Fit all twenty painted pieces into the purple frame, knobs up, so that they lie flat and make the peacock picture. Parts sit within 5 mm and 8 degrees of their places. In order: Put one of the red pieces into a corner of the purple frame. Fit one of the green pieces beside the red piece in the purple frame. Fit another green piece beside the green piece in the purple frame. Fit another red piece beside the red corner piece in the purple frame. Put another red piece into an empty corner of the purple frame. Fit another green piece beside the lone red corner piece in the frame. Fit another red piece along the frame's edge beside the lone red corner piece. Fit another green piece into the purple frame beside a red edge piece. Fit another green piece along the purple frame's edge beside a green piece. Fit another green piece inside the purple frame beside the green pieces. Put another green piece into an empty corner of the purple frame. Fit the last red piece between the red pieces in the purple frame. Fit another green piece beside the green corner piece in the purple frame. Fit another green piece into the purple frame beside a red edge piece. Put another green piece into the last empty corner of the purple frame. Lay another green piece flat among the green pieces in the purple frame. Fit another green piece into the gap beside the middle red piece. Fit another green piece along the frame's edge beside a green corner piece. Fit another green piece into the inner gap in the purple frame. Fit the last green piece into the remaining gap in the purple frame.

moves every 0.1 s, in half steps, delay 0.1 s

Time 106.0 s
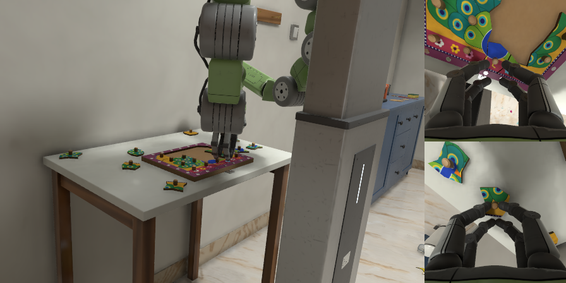C515 R525579595500600500401500485010t518487647i518513647m482507647r482494648e566528531 L514577514500600500533500594020t518518646i518483647m482484647r482516646e508531439

R464476454500484500500 L424484501500490500500
R450488440500478500500t500508497i500488496m500492496 L397492502500486500500
R442494429500474500500 L378496504501484502500
R436498425500472500500 L368498504501482502500
R436500425500472500500 L364500505500482503500
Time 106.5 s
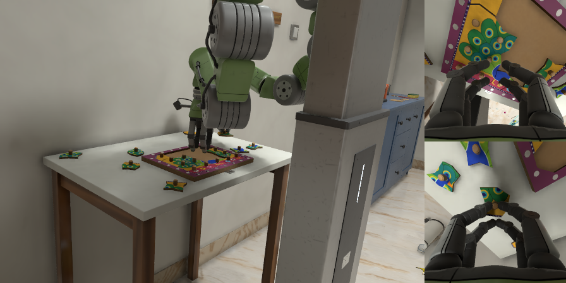C515 R515574583500600500405500468007t519489647i518512647m482507646r482495646e566527527 L492574515501600500523500597020t518518647i518482647m482482647r482518647e509530442

R438500424498470501500 L364500505500482503500
R437498423498470501500 L363498504500482503500
R435498421498472501500 L363498504500482503500
R435498421498472501500 L363498504500480503500
R438500421498470501500 L364498505501480502500
